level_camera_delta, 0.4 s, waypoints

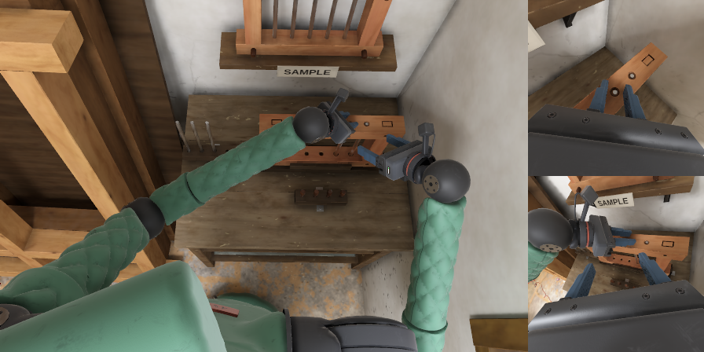R 279 850 403, -43 61 67, 89 15 43, 78. L 246 961 533, 62 66 42, 57 -1 -82, 28. Base. Camera 1271, 0 94 35, 100 0 0

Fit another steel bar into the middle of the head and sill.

R500500500499499500500 L460473491 B500500500
